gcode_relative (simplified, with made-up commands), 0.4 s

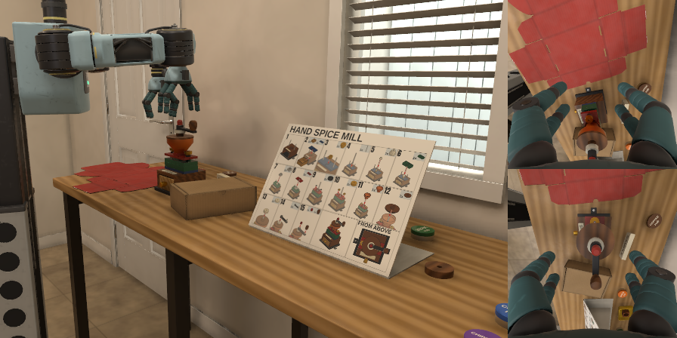R 402 87 286, 0 0 -100, 92 39 0, 102, tips 19 -59 131, 19 59 131, -19 59 131, -19 -59 131. L 369 287 251, 0 -1 -100, 98 18 0, 70, tips 19 43 131, 19 -43 131, -19 -42 131, -19 43 131. Base. Camera 148 -1403 406, 32 92 -21, 95 -33 1

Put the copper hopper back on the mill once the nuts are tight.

T1 G91 G1 X-12.5 Y-96.3 Z19.3 A0.0 B0.0 C0.0 S101.9
T2 G91 G1 X0.5 Y-0.6 Z0.2 A0.0 B0.0 C0.0 S70.3
